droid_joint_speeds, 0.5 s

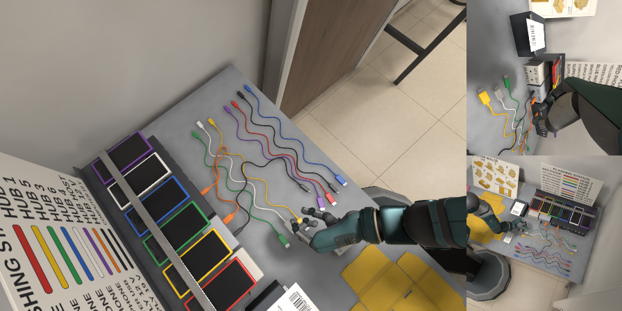R joints -50 54 124 -53 -58, 408 386 135, 70 4 -72, -5 100 0, 10, tips 15 29 125, 16 64 126, 7 44 74. Torso joints 814. Base. Camera 459 507 719, 27 -16 -95, -63 -77 -5

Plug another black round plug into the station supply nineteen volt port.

[-0.01, -0.01, 0.01, -0.01, 0.00, 0.90, 0.000, 0.000, 0.000, 0.000, 0.000, 0.000, 0.000, 0.000, 0.000, 0.000, 0.220, 0.002, 0.039]
